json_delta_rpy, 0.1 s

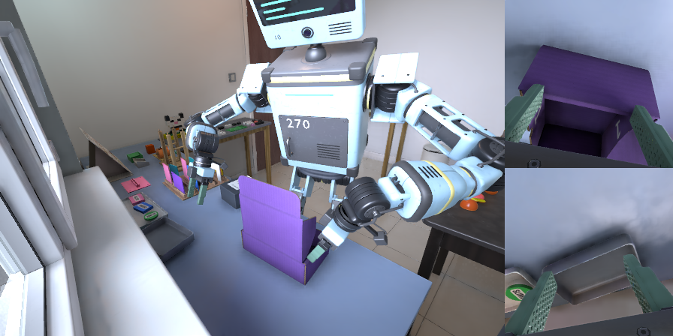R 454 -309 118, 40 -10 -91, 32 95 4, 70. L 449 155 86, -7 -44 -89, 99 -15 0, 90. Base. Camera 944 280 552, -76 -51 -41, -53 85 -7

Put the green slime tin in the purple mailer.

{"right": {"position": {"x": 3.1, "y": -11.5, "z": -0.6}, "rotation": {"roll": -0.1, "pitch": 0.0, "yaw": -4.0}}}
